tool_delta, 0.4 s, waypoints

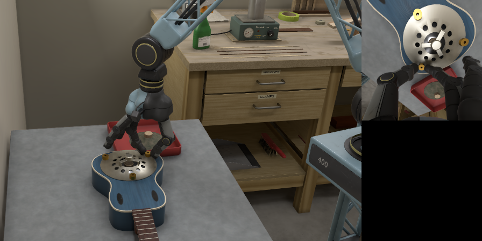R -40 698 1163, 0 100 -1, -92 0 39, 13, tips 0 -20 176, 30 105 171, 0 16 177, -30 105 171. Camera 780, 3 46 89, 100 -7 0

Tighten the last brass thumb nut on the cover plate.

R501500499500500500487t500504499i500510492m500494498r500510492
